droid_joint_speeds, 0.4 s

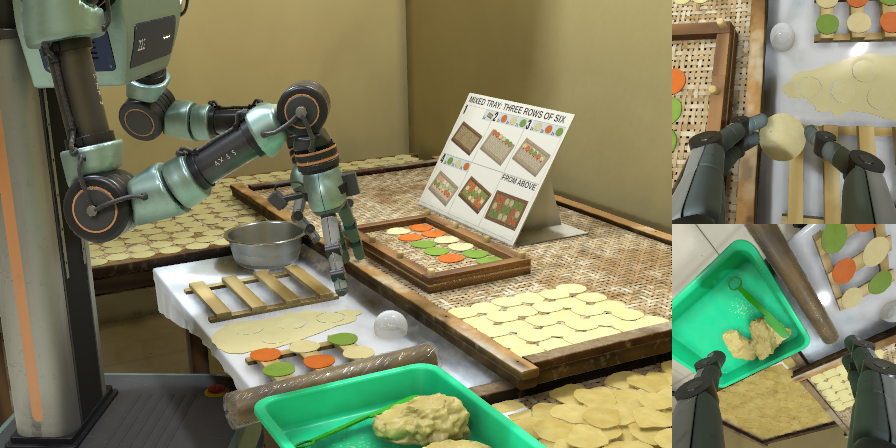R joints 3 6 117 6 -108 -87, 452 -259 229, 20 0 -98, 0 100 0, 126, tips 0 -75 146, 12 74 147, -12 74 147. L joints -23 24 117 40 -71 35, 366 236 138, 29 -36 -89, -87 -48 -10, 43, tips 0 30 145, 12 -26 146, -12 -33 147. Torso joints 497. Base. Camera 599 -1537 653, -12 96 -27, 99 11 -5

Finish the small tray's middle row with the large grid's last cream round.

[0.00, 0.00, 0.00, 0.00, 0.00, 0.00, 0.00, 0.000, 0.000, 0.000, 0.000, 0.000, 0.000, 0.000, 0.000, 0.000, 0.68, -0.46, -0.50, -0.49, -0.23, 0.27, 0.78, 0.000, 0.000, 0.000, 0.000, 0.000, 0.000, 0.000, 0.000, 0.000, 0.000, 0.000, 0.000, 0.000]
